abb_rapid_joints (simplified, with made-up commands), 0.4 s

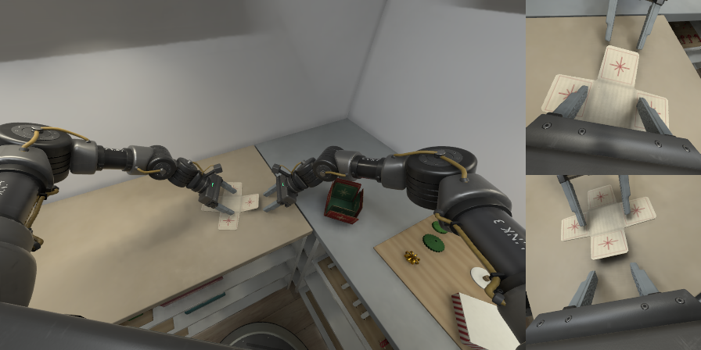R joints 80 9 -112 69 -29 22 -119, 566 59 818, -9 66 -74, 99 14 0, 59. L joints 84 43 -121 92 -19 17 -119, 549 191 817, 10 -67 -74, -99 -15 0, 87. Torso joints 728. Base. Camera 129 11 1425, 68 10 -73, 14 -99 0
T_ROB_R: MoveAbsJ [80.1,8.8,-112.2,69.2,-28.8,22.2,-119.1], v10, fine, tool0;
T_ROB_R: g_MoveTo 58.9;
T_ROB_L: MoveAbsJ [84.1,42.9,-120.6,91.9,-19.3,17.2,-119.2], v10, fine, tool0;
T_ROB_L: g_MoveTo 87.4;
Set_torso [728.4];
Set_base [0.0,0.0,0.0];

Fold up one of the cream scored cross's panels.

T_ROB_R: MoveAbsJ [80.3,8.7,-111.8,69.4,-28.9,22.2,-118.7], v10, fine, tool0;
T_ROB_R: g_MoveTo 46.4;
T_ROB_L: MoveAbsJ [84.0,42.9,-120.6,91.8,-19.4,17.3,-119.2], v10, fine, tool0;
